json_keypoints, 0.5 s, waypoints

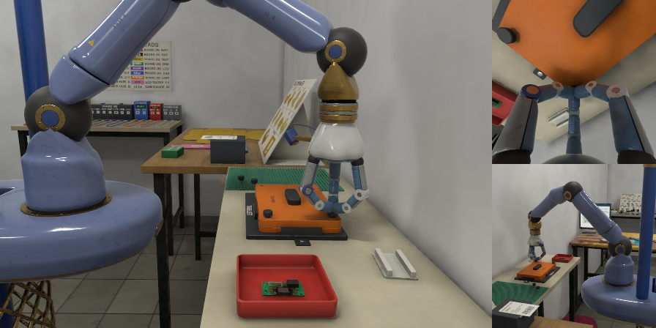R 551 -108 843, 1 0 -100, 97 26 1, 0, tips 0 -7 133, 7 4 134, -7 4 134. Base. Camera 398 -673 1047, 1 98 -22, 100 -1 1
{"arm": {"points": [549.3, -107.9, 963.3, 541.2, -110.4, 843.2, 560.5, -105.2, 843.4], "thumb": [0.0, -7.3, 133.3], "index": [7.2, 4.3, 133.8], "middle": [-6.7, 4.2, 133.9]}, "base": [0.0, 0.0, 0.000]}

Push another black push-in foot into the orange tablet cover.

{"arm": {"points": [548.8, -108.2, 955.8, 539.8, -110.9, 835.7, 560.8, -105.3, 835.9], "thumb": [0.0, 5.4, 123.1], "index": [-9.8, -5.8, 118.6], "middle": [10.4, -6.1, 117.6]}}
